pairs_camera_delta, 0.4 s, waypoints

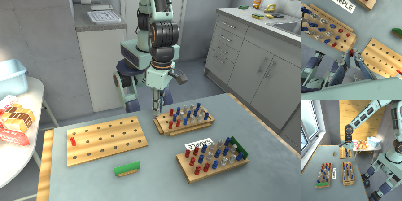R 26 32 690, -4 78 62, -44 55 -71, 13. Base. Camera 563, 4 -78 -63

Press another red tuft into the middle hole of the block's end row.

position x=+42 y=+9 z=+11 rotation rx=+0.0 ry=+0.1 rz=-0.2 grip=-13 | base forward=+0 left=+0 turn_left=+0.0
